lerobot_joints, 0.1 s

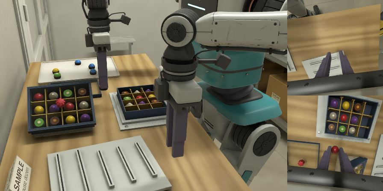R joints 106 25 -107 102 103 -72 81, 439 -58 82, 2 9 -100, 15 98 9, 26. L joints 113 72 -113 118 -85 86 -145, 385 339 86, 0 0 -100, 16 99 0, 28. Torso joints 364. Base. Camera 647 807 475, -33 -83 -45, -93 37 0
{"right_j1.pos": 105.9, "right_j2.pos": 25.1, "right_j3.pos": -107.3, "right_j4.pos": 101.5, "right_j5.pos": 103.0, "right_j6.pos": -71.9, "right_j7.pos": 81.4, "right_grip.pos": 21, "left_j1.pos": 112.7, "left_j2.pos": 72.5, "left_j3.pos": -112.9, "left_j4.pos": 117.9, "left_j5.pos": -84.8, "left_j6.pos": 86.0, "left_j7.pos": -145.0, "left_grip.pos": 22, "t1.pos": 364.4, "forward.pos": 0.0, "left.pos": 0.0, "turn_left.pos": 0.0}

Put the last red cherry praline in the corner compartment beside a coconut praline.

{"right_j1.pos": 105.6, "right_j2.pos": 18.7, "right_j3.pos": -105.8, "right_j4.pos": 101.9, "right_j5.pos": 102.9, "right_j6.pos": -70.4, "right_j7.pos": 88.4, "right_grip.pos": 19, "left_j1.pos": 112.8, "left_j2.pos": 72.5, "left_j3.pos": -112.8, "left_j4.pos": 117.9, "left_j5.pos": -84.8, "left_j6.pos": 86.0, "left_j7.pos": -145.1, "left_grip.pos": 22, "t1.pos": 364.3, "forward.pos": -0.2, "left.pos": 0.0, "turn_left.pos": 0.0}
